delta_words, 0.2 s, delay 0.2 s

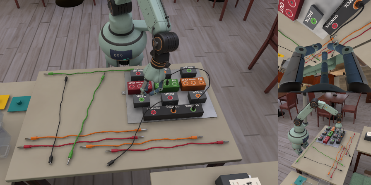R 46 696 597, -22 97 -10, 29 -4 -95, 19, tips 0 -18 147, 15 8 146, -15 9 146. Base. Camera 884, 1 76 65, 100 -1 0

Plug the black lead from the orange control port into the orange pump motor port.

R left 30 down 3 near 53 tipnear 14 cw 26 tipleft 2 open 1i500500500m500500500 B500500500
